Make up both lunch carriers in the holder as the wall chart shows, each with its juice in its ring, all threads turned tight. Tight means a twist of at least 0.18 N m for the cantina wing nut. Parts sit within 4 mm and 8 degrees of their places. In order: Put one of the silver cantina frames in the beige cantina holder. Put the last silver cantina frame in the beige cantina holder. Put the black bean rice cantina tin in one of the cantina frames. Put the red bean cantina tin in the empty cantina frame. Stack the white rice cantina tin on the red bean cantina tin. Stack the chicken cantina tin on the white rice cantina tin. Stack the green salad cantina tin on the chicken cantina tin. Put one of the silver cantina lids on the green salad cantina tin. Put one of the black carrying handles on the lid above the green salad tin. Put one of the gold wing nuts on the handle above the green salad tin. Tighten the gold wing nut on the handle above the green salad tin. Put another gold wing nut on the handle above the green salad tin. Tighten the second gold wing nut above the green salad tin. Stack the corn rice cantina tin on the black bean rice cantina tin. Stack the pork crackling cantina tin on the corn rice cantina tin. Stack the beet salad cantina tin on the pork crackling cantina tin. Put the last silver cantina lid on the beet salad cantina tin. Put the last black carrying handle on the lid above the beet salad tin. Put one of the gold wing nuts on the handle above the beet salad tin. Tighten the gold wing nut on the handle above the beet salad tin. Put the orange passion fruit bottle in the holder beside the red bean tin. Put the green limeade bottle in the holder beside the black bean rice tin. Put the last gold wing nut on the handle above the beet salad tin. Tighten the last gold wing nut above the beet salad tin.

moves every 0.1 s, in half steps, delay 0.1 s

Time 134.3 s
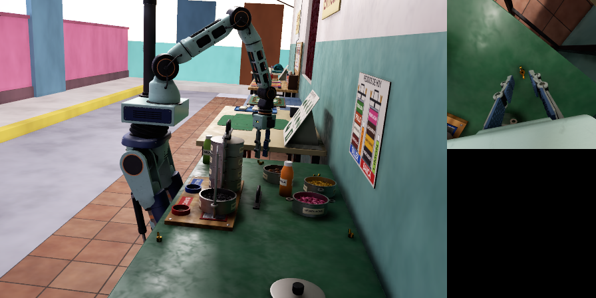C514 R552621718500600500574500568040e514474699

R499528506500498500500
R499532506
R501526502500498500500
R502522500
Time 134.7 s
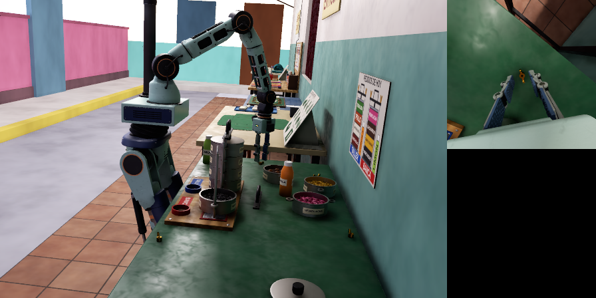C514 R551627719500600500573500569040e516479700

R500516500
R498510501
hold
hold
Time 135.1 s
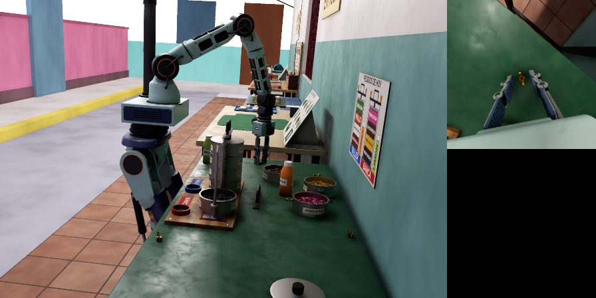C514 R551629719500600500573500569040e517481701

R500498498500500500460
hold
R500500500
hold
